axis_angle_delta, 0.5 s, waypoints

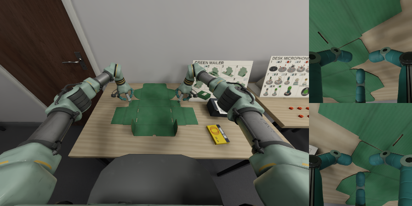R 662 -183 846, -1 16 -99, -1 99 16, 34, tips 0 -25 132, 22 12 133, -22 12 133. L 659 197 847, 0 -16 -99, -1 99 -16, 34, tips 0 25 132, 22 -12 133, -22 -12 132. Base. Head 1 45. Camera 109 1 1375, 70 1 -71, 1 -100 0

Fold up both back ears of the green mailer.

right position: 0.0 0.4 -4.2; rotation: -0.01 0.15 -0.99 0.5; gripper: 3.4; index: 0.0 0.0 0.1; middle: 0.0 0.0 0.1
left position: 0.2 -0.4 -4.3; gripper: 3.4; thumb: 0.0 0.0 0.0; index: 0.0 0.0 0.0; middle: 0.0 0.0 0.0
base: 0.0 0.0 0.0
head: -0.1 0.0
